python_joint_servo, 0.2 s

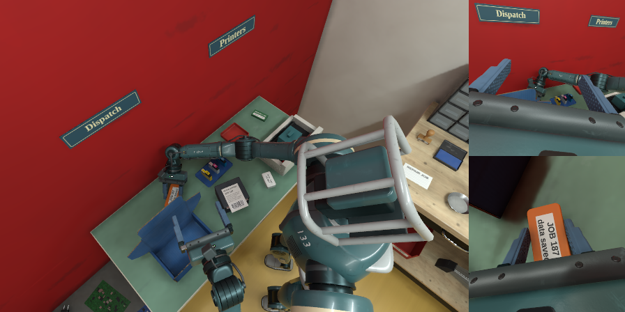R joints 54 19 -39 37 -96 80 -89, 595 -165 50, 0 66 -75, 100 -2 -1, 55. L joints 36 23 -17 140 -122 66 1, 400 26 448, 52 -85 -7, -85 -51 -14, 110. Torso joints 500. Base. Camera 272 255 1141, 7 -52 -85, -99 -13 0
right.servo_j([0.938, 0.336, -0.680, 0.654, -1.681, 1.398, -1.561])
right.gripper.move(0.055)
left.servo_j([0.634, 0.406, -0.305, 2.445, -2.135, 1.147, 0.024])
left.gripper.move(0.110)
torso.move(0.500)
base.move(0.000, 0.000, 0.000)

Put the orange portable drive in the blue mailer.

right.servo_j([0.880, 0.429, -0.654, 0.944, -1.675, 1.445, -1.371])
right.gripper.move(0.049)
left.servo_j([0.633, 0.406, -0.304, 2.445, -2.135, 1.147, 0.023])
